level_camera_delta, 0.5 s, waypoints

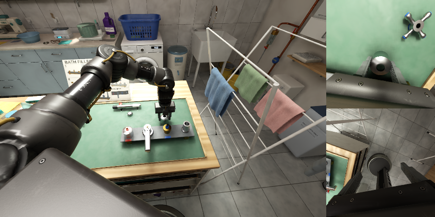R 394 323 57, 0 100 0, 64 0 -77, 110. L 9 607 502, 0 100 0, 99 0 11, 51. Base. Camera 649, 0 72 69, 100 0 0

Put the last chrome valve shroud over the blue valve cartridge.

R500499500 L502452489500500500490 B500500500
